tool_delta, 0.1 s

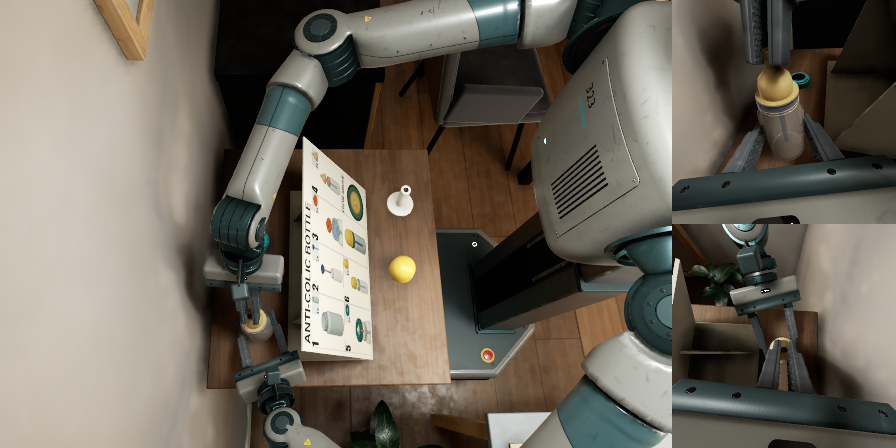R -133 895 140, -3 91 -41, -100 0 7, 11. L -135 1012 144, -30 50 81, 94 0 35, 61. Base. Camera 1068, 3 94 35, 100 -4 0

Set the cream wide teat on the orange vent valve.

R499500501500500500523 L500500500500500500494 B500500500
